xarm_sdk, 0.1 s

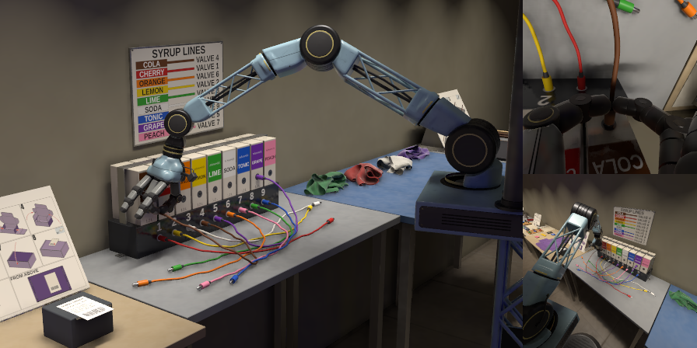R 933 182 142, 19 16 -97, 26 94 21, 1, tips 0 -11 159, 30 116 164, 0 14 160, -30 116 163. Base. Camera -77 2043 781, 34 -91 -24, -94 -35 0
arm.set_servo_cartesian([932.9, 182.1, 142.4, 167.8, 8.0, 162.8])
arm.set_gripper_position(8)
arm.move_thumb(0.0, -11.0, 158.6)
arm.move_index(30.3, 116.4, 163.7)
arm.move_middle(0.0, 13.6, 160.1)
arm.move_ring(-30.3, 116.4, 163.2)
base.move(0.0, 0.0, 0.0)

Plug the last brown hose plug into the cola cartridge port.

arm.set_servo_cartesian([942.0, 178.1, 144.3, 167.7, 8.3, 162.6])
arm.set_gripper_position(3)
arm.move_thumb(0.0, -6.0, 155.6)
arm.move_index(30.3, 115.4, 164.7)
arm.move_middle(0.0, 5.6, 156.1)
arm.move_ring(-30.3, 116.2, 164.4)
base.move(0.1, 0.0, 0.0)
